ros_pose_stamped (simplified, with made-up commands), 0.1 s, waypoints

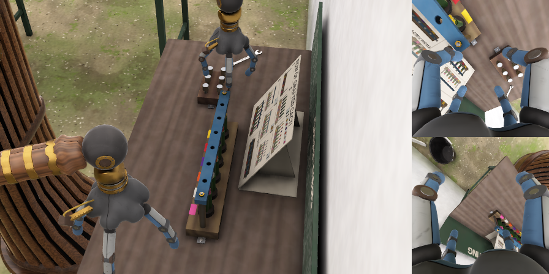R 557 -594 380, 0 0 -100, 0 100 0, 195, tips 0 -110 179, 109 0 179, 0 109 179, -109 0 179. L 674 231 217, 0 0 -100, -99 -15 0, 126, tips 0 78 179, 66 0 179, 0 -67 179, -70 0 179. Base. Camera 858 -1196 1328, -13 69 -71, 99 17 -2
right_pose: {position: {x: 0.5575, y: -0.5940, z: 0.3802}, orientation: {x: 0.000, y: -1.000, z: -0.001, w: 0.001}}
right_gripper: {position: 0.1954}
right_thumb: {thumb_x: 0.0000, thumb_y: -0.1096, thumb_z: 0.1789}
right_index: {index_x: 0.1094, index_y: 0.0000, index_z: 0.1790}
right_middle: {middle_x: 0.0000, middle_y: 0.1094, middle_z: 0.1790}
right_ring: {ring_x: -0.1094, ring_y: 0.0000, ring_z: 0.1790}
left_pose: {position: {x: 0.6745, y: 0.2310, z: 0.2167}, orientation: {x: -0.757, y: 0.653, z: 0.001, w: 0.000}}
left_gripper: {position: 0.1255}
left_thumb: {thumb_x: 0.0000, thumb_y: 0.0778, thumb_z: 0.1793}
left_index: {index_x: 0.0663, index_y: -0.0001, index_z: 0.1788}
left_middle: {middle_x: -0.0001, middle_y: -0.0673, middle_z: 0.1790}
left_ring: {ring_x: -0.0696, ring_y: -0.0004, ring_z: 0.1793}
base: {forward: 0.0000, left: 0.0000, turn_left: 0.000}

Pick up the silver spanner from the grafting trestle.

right_pose: {position: {x: 0.5577, y: -0.5943, z: 0.3799}, orientation: {x: 0.000, y: -1.000, z: 0.000, w: 0.000}}
left_pose: {position: {x: 0.6762, y: 0.2679, z: 0.2031}, orientation: {x: -0.848, y: 0.531, z: 0.002, w: 0.004}}
left_gripper: {position: 0.0921}
left_thumb: {thumb_x: 0.0000, thumb_y: 0.0606, thumb_z: 0.1793}
left_index: {index_x: 0.0472, index_y: -0.0001, index_z: 0.1788}
left_middle: {middle_x: 0.0000, middle_y: -0.0482, middle_z: 0.1791}
left_ring: {ring_x: -0.0493, ring_y: -0.0004, ring_z: 0.1793}
base: {forward: 0.0001, left: -0.0004, turn_left: 0.000}
